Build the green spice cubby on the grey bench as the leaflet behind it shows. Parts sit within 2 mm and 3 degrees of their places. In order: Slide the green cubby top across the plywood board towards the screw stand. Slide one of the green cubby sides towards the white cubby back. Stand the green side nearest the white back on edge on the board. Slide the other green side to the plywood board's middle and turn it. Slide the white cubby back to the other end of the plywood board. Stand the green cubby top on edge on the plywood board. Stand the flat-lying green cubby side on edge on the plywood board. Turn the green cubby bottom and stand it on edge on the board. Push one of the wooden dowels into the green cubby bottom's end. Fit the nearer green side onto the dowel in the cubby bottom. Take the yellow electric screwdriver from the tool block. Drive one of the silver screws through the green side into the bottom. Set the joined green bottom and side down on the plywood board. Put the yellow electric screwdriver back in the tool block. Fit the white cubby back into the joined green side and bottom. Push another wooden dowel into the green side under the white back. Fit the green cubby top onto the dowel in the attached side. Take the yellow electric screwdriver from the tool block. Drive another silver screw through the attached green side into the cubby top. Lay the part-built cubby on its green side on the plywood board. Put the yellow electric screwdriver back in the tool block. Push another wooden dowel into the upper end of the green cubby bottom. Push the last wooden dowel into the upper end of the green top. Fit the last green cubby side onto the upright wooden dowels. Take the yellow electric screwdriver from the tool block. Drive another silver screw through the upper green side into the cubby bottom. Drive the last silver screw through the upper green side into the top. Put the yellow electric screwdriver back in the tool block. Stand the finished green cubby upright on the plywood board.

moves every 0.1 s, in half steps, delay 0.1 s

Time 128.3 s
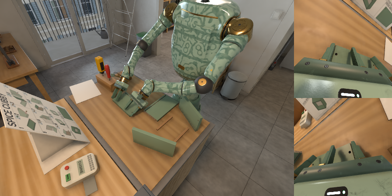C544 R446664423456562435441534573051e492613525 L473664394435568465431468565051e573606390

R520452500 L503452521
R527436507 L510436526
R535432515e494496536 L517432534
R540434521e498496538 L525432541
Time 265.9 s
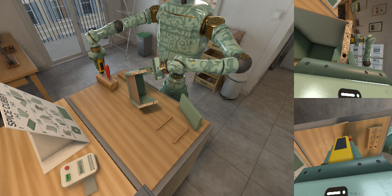C544 R417635477501600500565499576042e445583543 L494605416411533530483412545016e615582400

L534542425534498513500e518594540
L532546431533498514500e500594544
L530550436532498512500e486590546
L525548447528498509500e477574541
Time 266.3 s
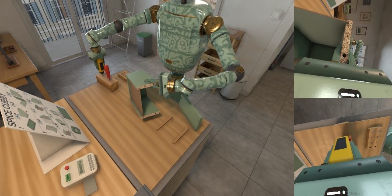C544 R417635477501600500565499576042e445583543 L502612400408514536493402521016e619602408

L520544458524500509500e470560535
L515538469517500508500e469544529
L511532480513500505500e470532522
L508524488508502503500e476522515
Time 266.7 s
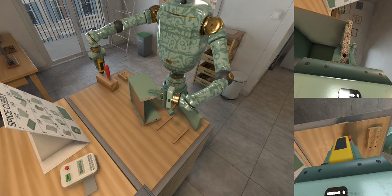C544 R417635477501600501565499576042e445583543 L506619390407502536499400503016e613615416

L504518494505502502500e483516510
L502512499e488510508
L501510502e492508506
hold
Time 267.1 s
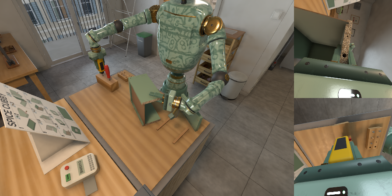C544 R417635477501600500565499576042e445583543 L507621388407498537502400500016e609618418

hold
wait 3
R499500498
hold
hold
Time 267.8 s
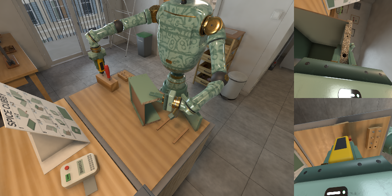C544 R417635477501600500565499576042e445583543 L507621388407498537502400500016e609619419

hold
R497494499
R497482499
R497458499
R497436499
R497418499
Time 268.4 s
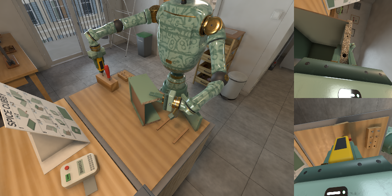C544 R416631477502600500565499576042e444581543 L507621388407498537502400500016e609619419

R501408502
R517422508500496500500
R538448516500492500500
R564482526500486500500
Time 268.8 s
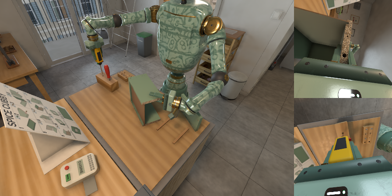C544 R418614478501600500564499577042e443572544 L507621388407498537502400500016e609619419

R585508534500482500500
R599528539502480499500
R604534541501480497500
R597532540499480498500
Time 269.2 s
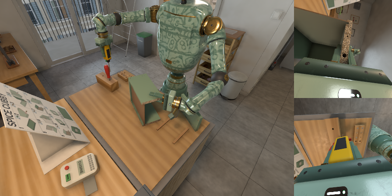C544 R434615485500600500555500584042e441573555 L507621388407498537502400500016e609619419

R586528536499482498500
R562520525501488497500
R537512514501492497500
R518504505
